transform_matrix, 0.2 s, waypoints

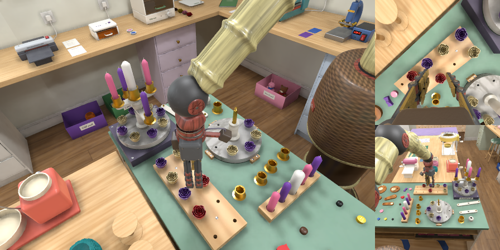R 582 482 101, 0 0 -100, 23 -97 0, 49. Camera 468 812 639, 25 -67 -70, -96 -28 -7
matrix: 0.972 0.235 -0.002 0.582 0.235 -0.972 -0.001 0.482 -0.002 0.000 -1.000 0.101; gripper: 0.049

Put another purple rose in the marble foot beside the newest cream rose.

matrix: 0.972 0.236 0.005 0.601 0.236 -0.972 0.009 0.513 0.007 -0.007 -1.000 0.090
